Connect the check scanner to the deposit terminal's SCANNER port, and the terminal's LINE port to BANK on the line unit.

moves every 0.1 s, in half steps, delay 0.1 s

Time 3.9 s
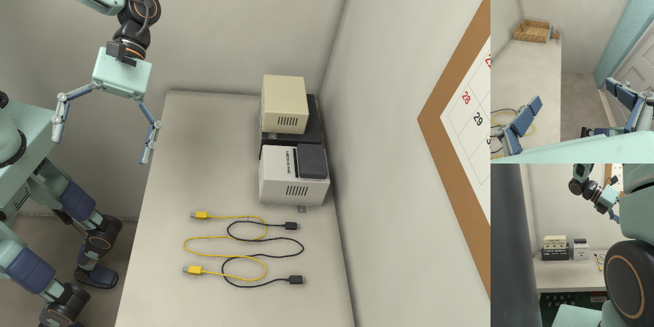C549 R447632366484552416407463494138e381555410

hold
B501498501
B503494505
B506488510
B510482515
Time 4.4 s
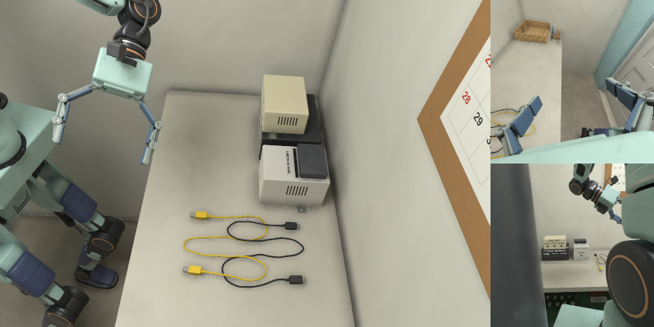C549 R448632365485552416407463493138e381555409

B513477519
B516472524
B518469527
B519467528
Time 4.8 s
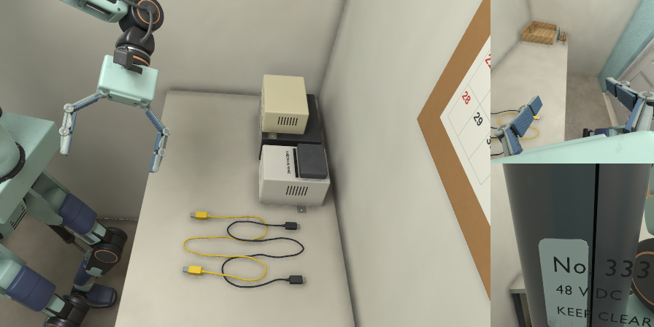C549 R453632359491552415408463488138e384555400

B519465529
B519465529
B520466530
B518468528
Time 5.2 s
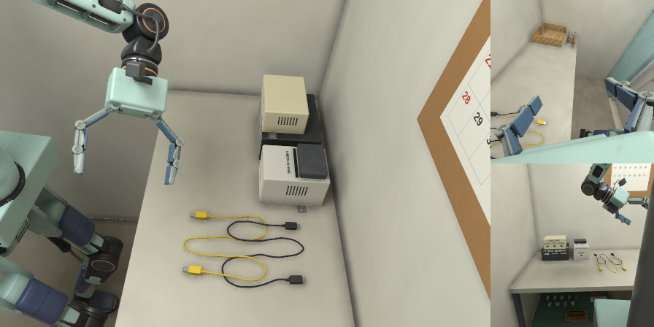C549 R462632351498552415409463479138e389555386

B516471525
B514474521
B512479517
B509484514
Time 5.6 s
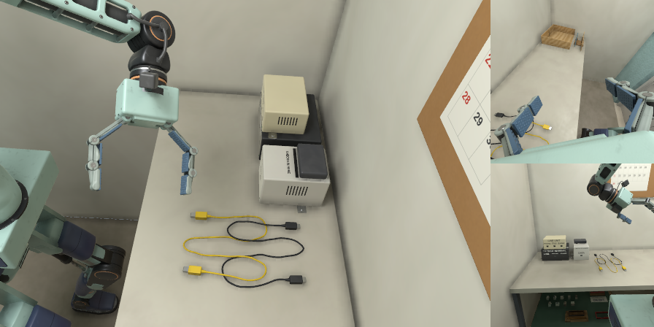C549 R470632345504553415411463473138e395555374

B505490509
hold
hold
hold
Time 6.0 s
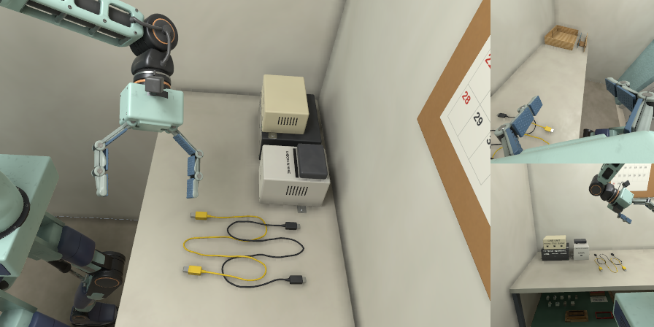C549 R472632344506553415412463471138e397555370

hold
hold
R520526514507488500460
R542552529513474499460
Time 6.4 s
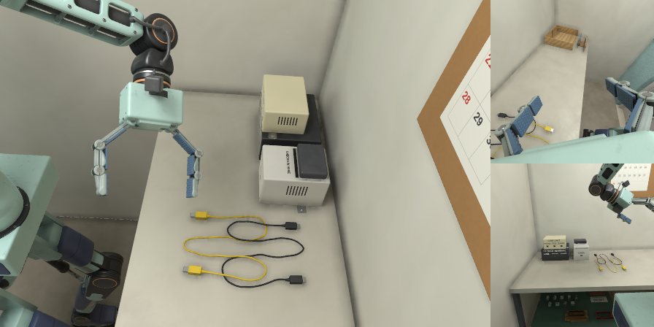C549 R472632344507553415412464470138e397555370

R553566536516468500460
R555568540518466499460
R555568540519464496460
R555568540519464496460
